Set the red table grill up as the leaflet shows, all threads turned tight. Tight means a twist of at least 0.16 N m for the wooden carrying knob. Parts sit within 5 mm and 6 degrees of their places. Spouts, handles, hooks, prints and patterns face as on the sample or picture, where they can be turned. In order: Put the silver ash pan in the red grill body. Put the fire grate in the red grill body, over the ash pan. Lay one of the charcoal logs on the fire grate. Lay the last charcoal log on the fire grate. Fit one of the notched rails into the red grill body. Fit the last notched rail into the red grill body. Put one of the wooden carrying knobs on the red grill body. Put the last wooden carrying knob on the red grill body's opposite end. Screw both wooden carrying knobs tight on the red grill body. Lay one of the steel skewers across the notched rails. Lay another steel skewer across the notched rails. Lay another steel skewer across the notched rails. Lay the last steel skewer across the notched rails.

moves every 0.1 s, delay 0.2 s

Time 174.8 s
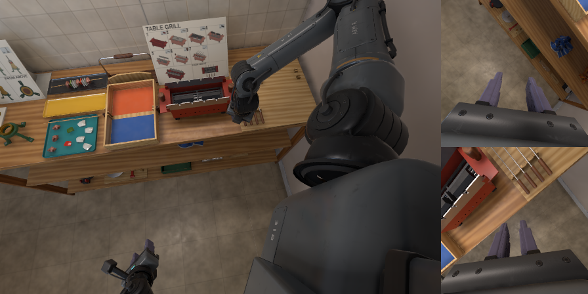C568 R518684359497595531594513470022e574574367 L433685232469587539566491574046e434598133 E431569

R514528527507486496500
R513528526507486496500
R513528526507486496500
R513528527507486495500
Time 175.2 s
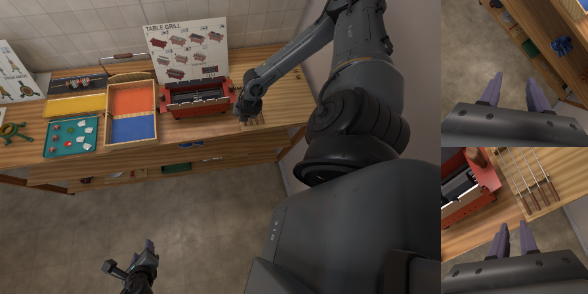C568 R524697371496592540599508492022e575576366 L433685232469587539566490574046e434598133 E431569

R513527526507486496500
R509521520506488497500
R507515514504492498500
R503508507502496499500
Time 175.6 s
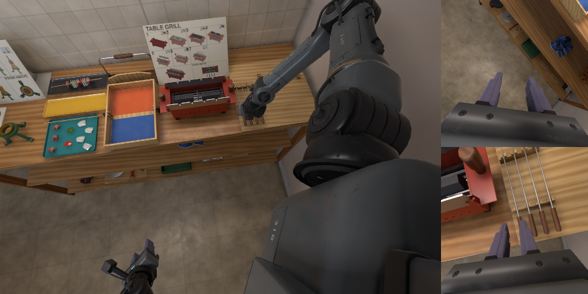C568 R529708382493587548599501513022e575581366 L433685232469587539566490574046e434598133 E431569

hold
hold
R500500500
R500502500
R500511499
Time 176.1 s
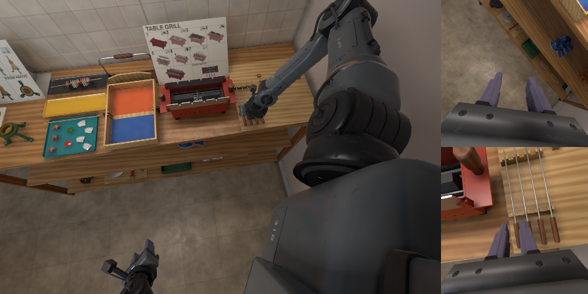C568 R530711384492587549599500516022e575582366 L433685232469587539566490574046e434598133 E431569

R500521499
R500525499
R500525499
R500521499
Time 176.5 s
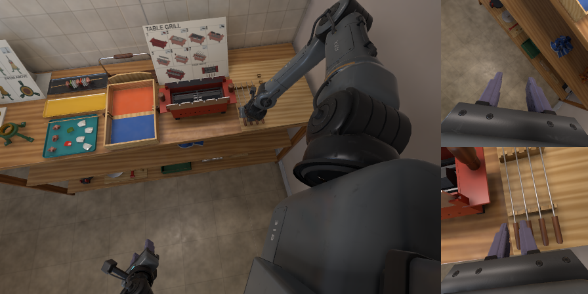C568 R530717384492587549599500516022e573589365 L433685232469587539566491574046e434598133 E431569

R500516499
R500512500
R500511500500500500478
R500507500
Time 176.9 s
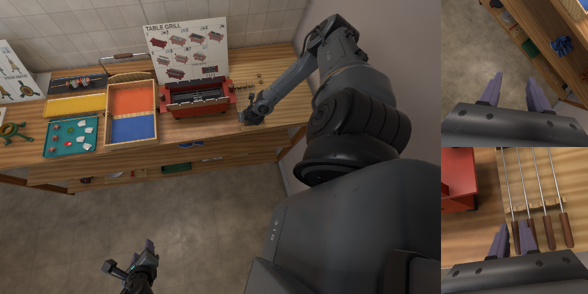C568 R530726384492587549599500516022e571596363 L433685232469587539566491574046e434598133 E431569

R500503500
hold
hold
hold
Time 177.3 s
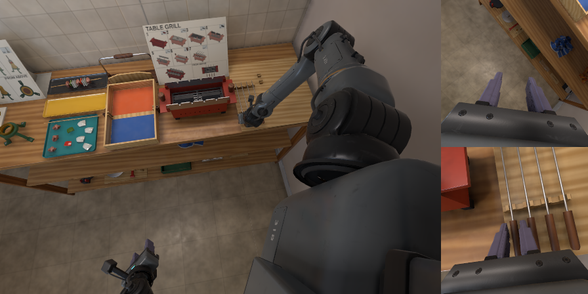C568 R530728384492587549599500516022e571598363 L433685232469587539566490574046e434598133 E431569

hold
hold
hold
hold
R500488500
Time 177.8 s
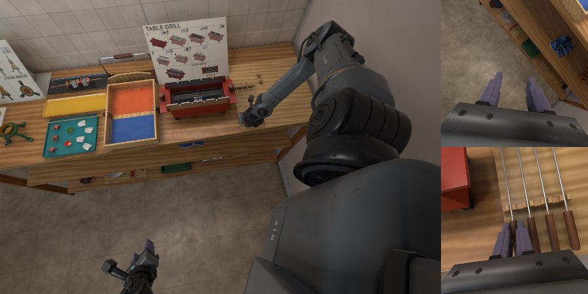C568 R530728383492587549599500516013e571598363 L433685232469587539566490574046e434598133 E431569

R500474500
R500463502
R500456500
R500451500
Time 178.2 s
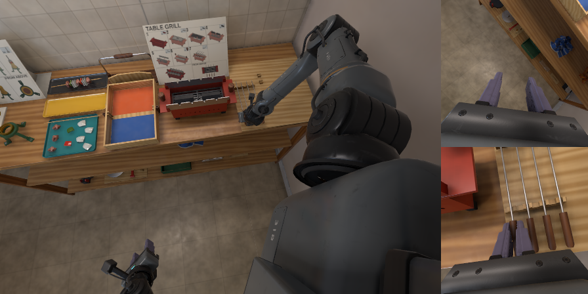C568 R530720384492587549599500516013e573589365 L433685232469587539566490574046e434598133 E431569

R499450501
R498450500
R494450499
R484455498
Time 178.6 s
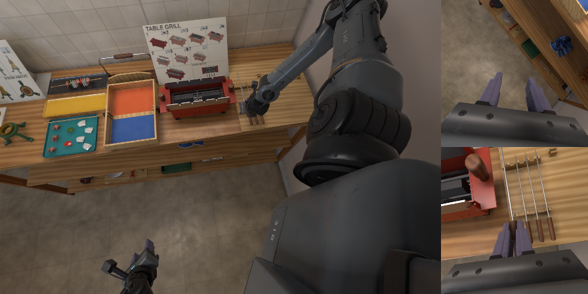C568 R530698384492587549599500516013e578570366 L433685232469587539566490574046e434598133 E431569

R473462497
R462476496
R454491495
R449503494
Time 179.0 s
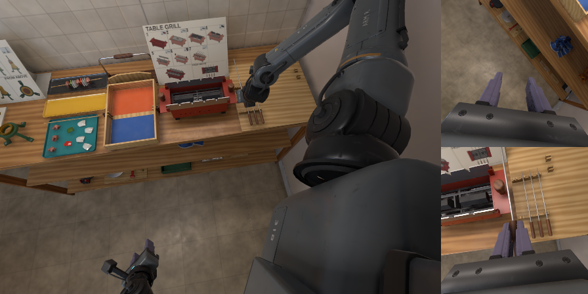C568 R521680382492587549599500516013e578565366 L433685232469587539566490574046e434598133 E431569

R450510494
R451513493e464547501
R451514493
R450514494
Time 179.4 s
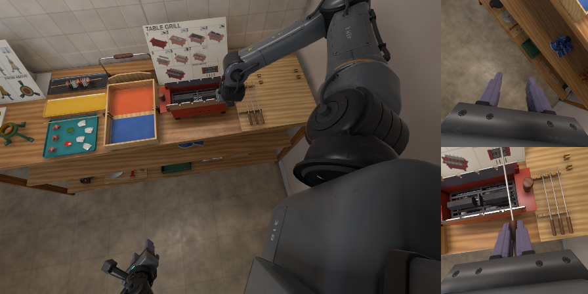C568 R499681380492587549599500516013e565586367 L433685232469587539566491574046e434598133 E431569

R452514494
R451513494
R450514494
R451514494
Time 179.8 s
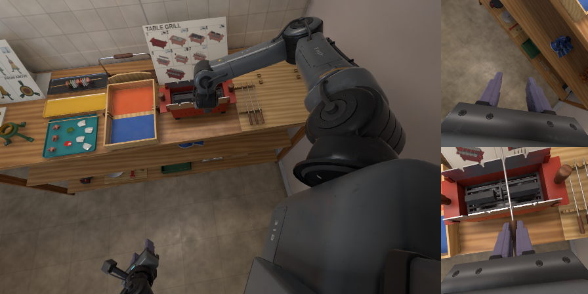C568 R477688377492587549599500516013e547601364 L433685232469587539566491574046e434598133 E431569

R454513494
R464510495
R475507497
R488503499
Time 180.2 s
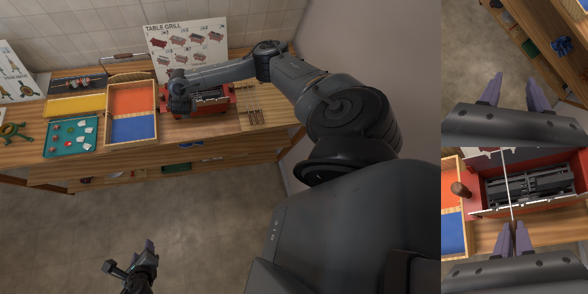C568 R456694374492587549599500516013e530610357 L433685232468587539566491574046e434598133 E431569

R497501499
hold
hold
R500507501501501500500
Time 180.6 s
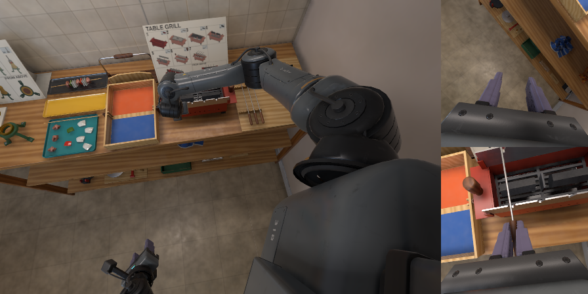C568 R451695374492587549599500516013e527611356 L433685232469587539566490574046e434598133 E431569

R500514501
R501515500
R501512500500500500510
R500507500
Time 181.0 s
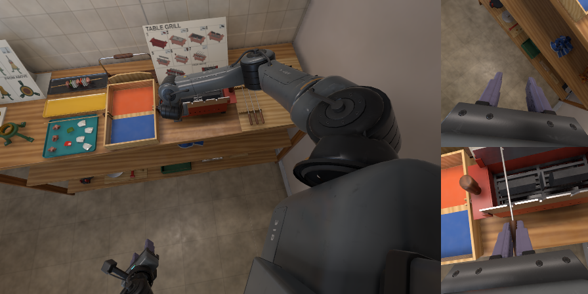C568 R451699374493586550599500515013e527612355 L433685232469587539566491574046e434598133 E431569

hold
hold
hold
hold
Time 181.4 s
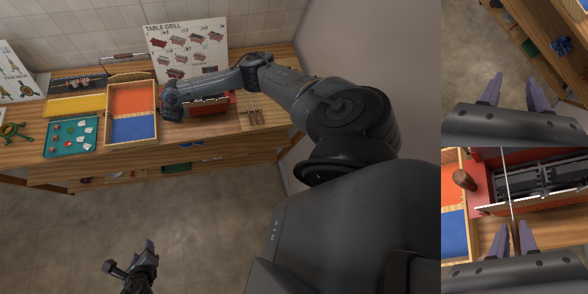C568 R451701374493586550599500515023e526613355 L433685232469587539566490574046e434598133 E431569

R500485500
R501472500
R504471502
R511479502
R525493503500500500500
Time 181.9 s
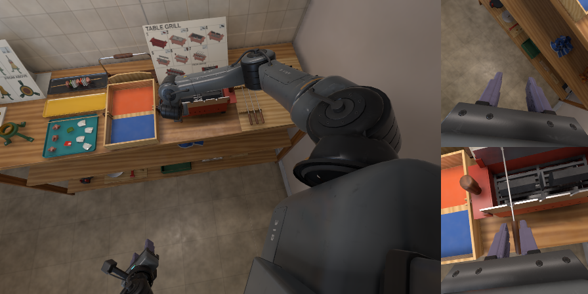C568 R452693374492586550599500515023e528610357 L433685232469587539566490574046e434598133 E431569

R538506505
R547512506
R550513506
R552513506
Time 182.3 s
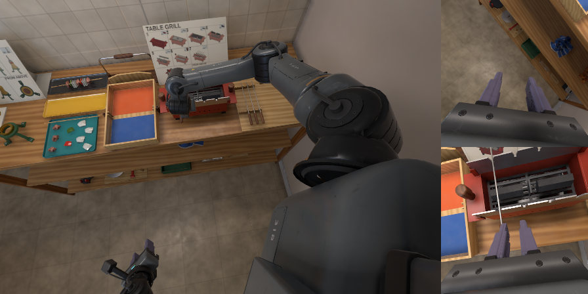C568 R465692376492586550599500515023e541606361 L433685232469587539566490574046e434598133 E431569

R551513507
R551513507
R552513506
R552513506
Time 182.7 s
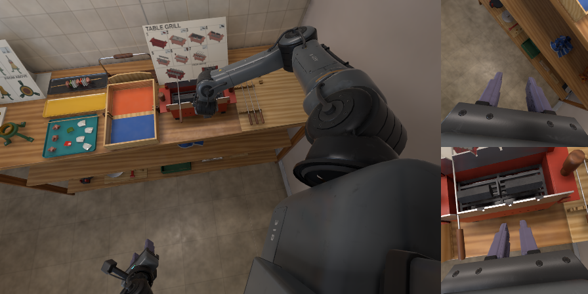C568 R487698379492586550599500515023e559597365 L433685232469587539566490574046e434598133 E431569

R551513506
R551513507
R551513507
R551513506500499500500
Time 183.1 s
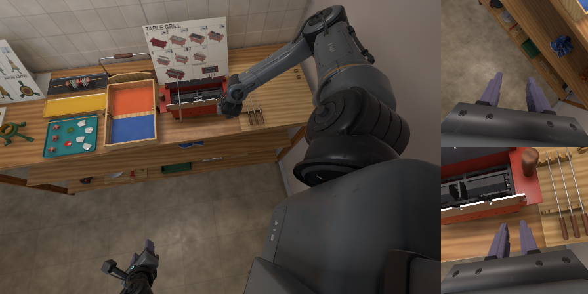C568 R511704381492586550599500515023e571586366 L433685232469587539566490574046e434598133 E431569

R549512506
R539510505
R527507504
R513504502
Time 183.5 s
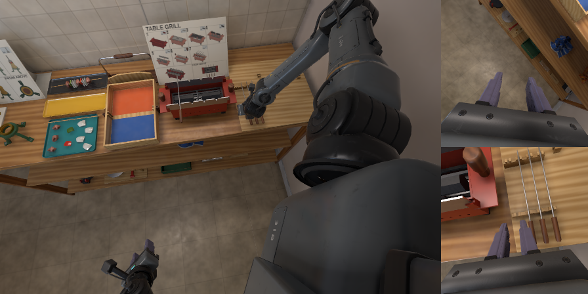C568 R533709384492586550599499516023e576580366 L433685232469587539566490574046e434598133 E431569

R504501501
hold
hold
R499510500
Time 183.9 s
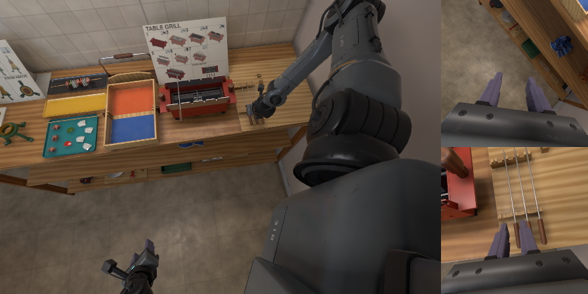C568 R538711385492586550599500516023e577579365 L433685232469587539566490574046e434598133 E431569

R499521499
R499527498
R500526500
R500520500
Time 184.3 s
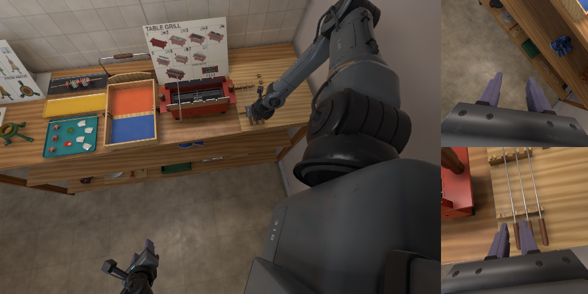C568 R538717385492586550599500516023e575587364 L433685232469587539566491574046e434598133 E431569

R500515499
R500513500e493510499
R500511500500500500477e494508499
R499506501
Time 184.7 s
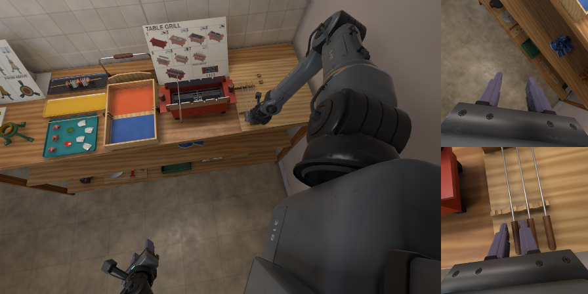C568 R538726385492586550599500516023e573594363 L433685232469587539566491574046e434598133 E431569

R501503500
hold
hold
hold
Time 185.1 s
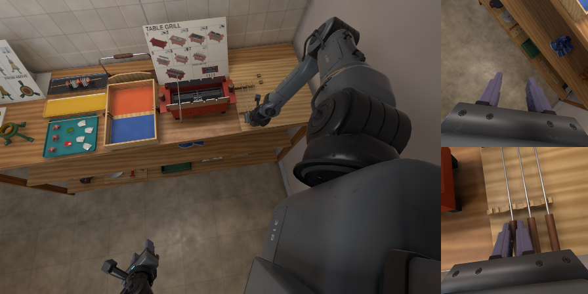C568 R538728385492586550599500516013e573595363 L433685232469587539566491574046e434598133 E431569

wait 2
R500489500
R500476500
R500465501
R500458500
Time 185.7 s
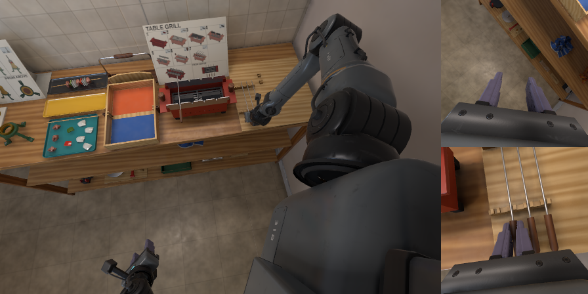C568 R538723385492586550599500516013e574591364 L433685232469587539566490574046e434598133 E431569

R498454500
R493453500
R482458498
R470467496
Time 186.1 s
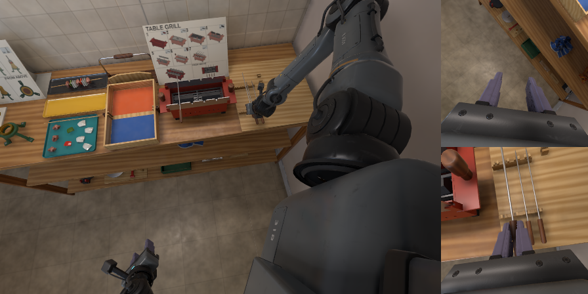C568 R537703385492586550599500516013e578573366 L433685232469587539566490574046e434598133 E431569

R460479495
R454489495
R451494494
R450495494500501500500
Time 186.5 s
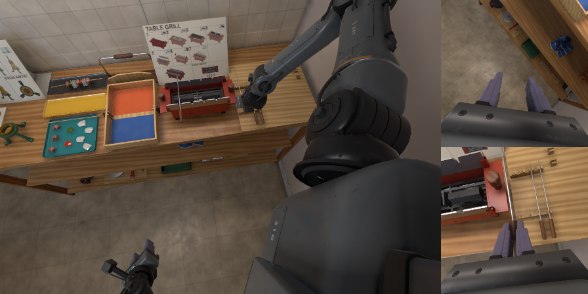C568 R520692383492586550599500516013e576573366 L433685232469587539566490574046e434598133 E431569

R451496495
R451496495500500500500
R451496494
R451496494
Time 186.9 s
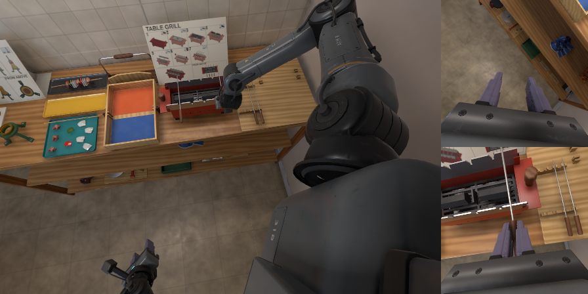C568 R498690380492587549599500516013e565588367 L433685232469587539566491574046e434598133 E431569

R452496494e461526495
R453496494
R458501495
R466508496
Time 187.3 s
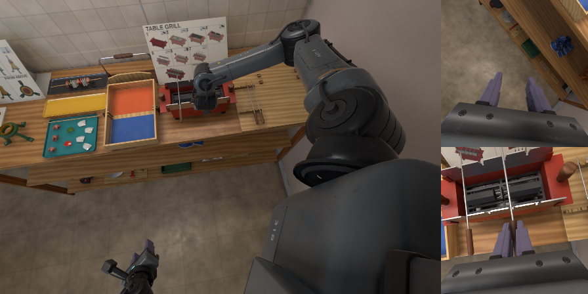C568 R476688378492587549599500516013e548600365 L433685232469587539566491574046e434598133 E431569

R480514497
R492517499
R499512500
R500504500
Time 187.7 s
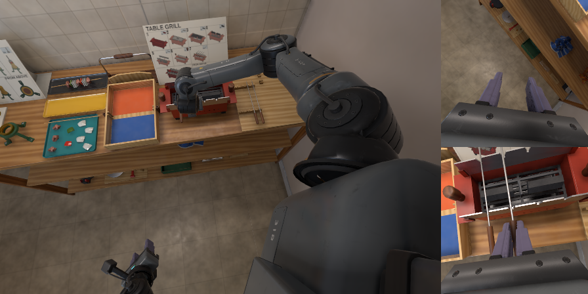C568 R466694376492587549599500516013e540606361 L433685232469587539566491574046e434598133 E431569

hold
hold
R501507500
R501515500
R501516500
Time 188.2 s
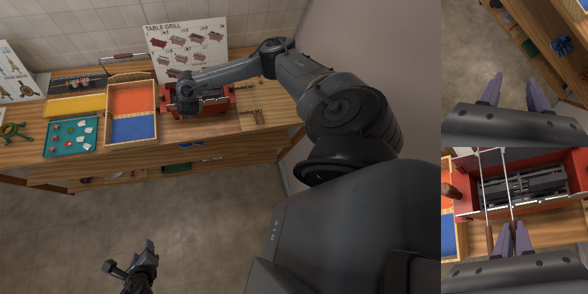C568 R466695376492587550599500516013e540607361 L433685232469587539566490574046e434598133 E431569

R500511500500500500510
R499506500
hold
hold
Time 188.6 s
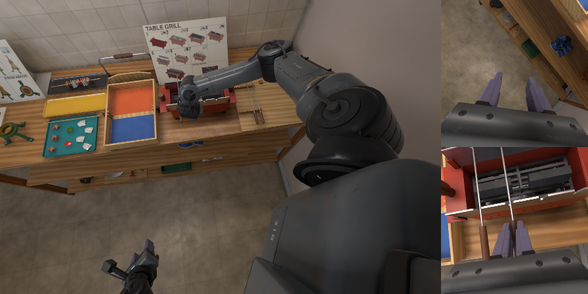C568 R466701377492587550599500516013e539608360 L433685232469587539566491574046e434598133 E431569

hold
hold
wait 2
R500486500
R501474500
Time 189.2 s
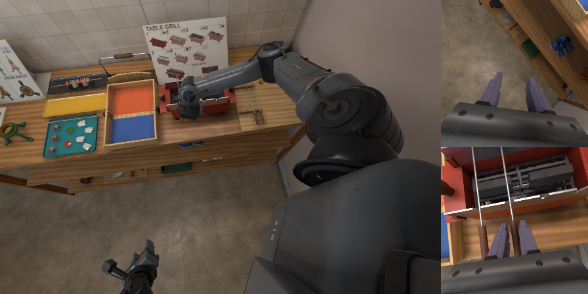C568 R466701376492587549599500516023e539608360 L433685232469587539566490574046e434598133 E431569

R503472502
R508478501
R519490502
R532504504
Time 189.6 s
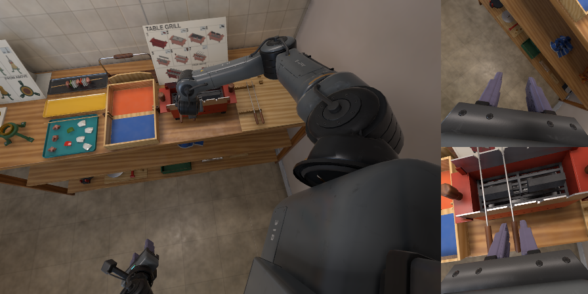C568 R467691377492586550599500516023e542605362 L433685232469587539566490574046e434598133 E431569

R543511506
R547513506
R548514506
R548514506
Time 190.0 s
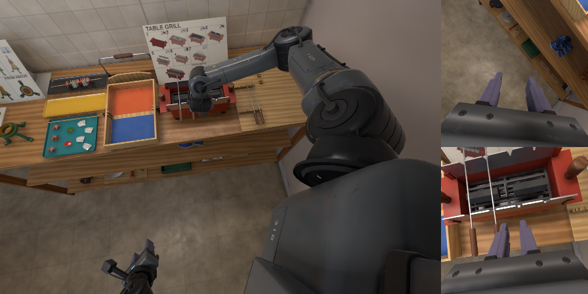C568 R483693378492586550599500515023e555598365 L433685232469587539566490574046e434598133 E431569

R549513506
R549513506
R548513506
R548513505
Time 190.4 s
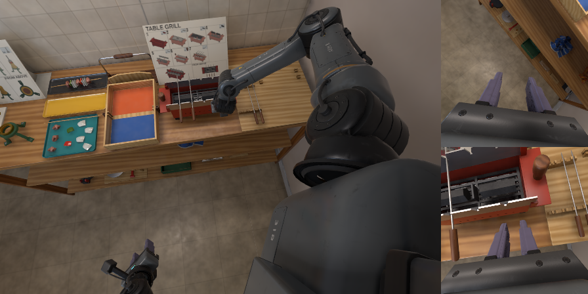C568 R505699381492586550599500515023e569587366 L433685232469587539566490574046e434598133 E431569

R548513506
R547513506
R547513506
R546513506
